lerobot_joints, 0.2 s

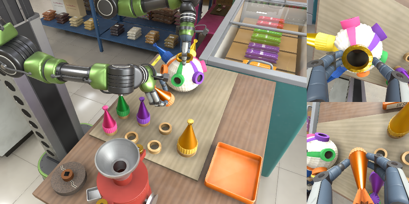R joints -9 14 79 63 -76 74, 609 13 145, 34 41 -85, 22 -91 -35, 36, tips 0 -26 145, 12 27 146, -12 27 147. L joints 11 20 85 40 -98 103, 599 254 170, 0 1 -100, 28 -96 0, 65, tips 0 41 146, 12 -41 147, -12 -42 147. Torso joints 800. Base. Camera 857 -541 688, -34 64 -69, 90 44 -3
{"right_j1.pos": -9.5, "right_j2.pos": 14.0, "right_j3.pos": 79.4, "right_j4.pos": 63.3, "right_j5.pos": -76.1, "right_j6.pos": 74.0, "right_grip.pos": 29, "right_thumb_x.pos": 0.0, "right_thumb_y.pos": -26.2, "right_thumb_z.pos": 144.7, "right_index_x.pos": 11.5, "right_index_y.pos": 27.1, "right_index_z.pos": 146.3, "right_middle_x.pos": -11.5, "right_middle_y.pos": 27.2, "right_middle_z.pos": 146.5, "left_j1.pos": 11.3, "left_j2.pos": 20.0, "left_j3.pos": 85.0, "left_j4.pos": 40.0, "left_j5.pos": -98.0, "left_j6.pos": 103.1, "left_grip.pos": 52, "left_thumb_x.pos": 0.0, "left_thumb_y.pos": 41.0, "left_thumb_z.pos": 145.6, "left_index_x.pos": 11.5, "left_index_y.pos": -41.3, "left_index_z.pos": 146.5, "left_middle_x.pos": -11.5, "left_middle_y.pos": -41.7, "left_middle_z.pos": 146.6, "t1.pos": 800.2, "forward.pos": 0.0, "left.pos": 0.0, "turn_left.pos": 0.0}

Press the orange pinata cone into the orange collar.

{"right_j1.pos": -10.6, "right_j2.pos": 8.4, "right_j3.pos": 83.2, "right_j4.pos": 73.7, "right_j5.pos": -71.8, "right_j6.pos": 61.5, "right_grip.pos": 17, "right_thumb_x.pos": 0.0, "right_thumb_y.pos": -11.7, "right_thumb_z.pos": 140.7, "right_index_x.pos": 11.5, "right_index_y.pos": 15.6, "right_index_z.pos": 143.3, "right_middle_x.pos": -11.5, "right_middle_y.pos": 14.8, "right_middle_z.pos": 143.5, "left_j1.pos": 11.7, "left_j2.pos": 20.0, "left_j3.pos": 84.0, "left_j4.pos": 40.6, "left_j5.pos": -98.8, "left_j6.pos": 100.6, "left_grip.pos": 40, "left_thumb_x.pos": 0.0, "left_thumb_y.pos": 30.9, "left_thumb_z.pos": 144.4, "left_index_x.pos": 11.5, "left_index_y.pos": -32.7, "left_index_z.pos": 145.8, "left_middle_x.pos": -11.5, "left_middle_y.pos": -32.4, "left_middle_z.pos": 145.6, "t1.pos": 800.3, "forward.pos": -0.1, "left.pos": 0.0, "turn_left.pos": 0.0}
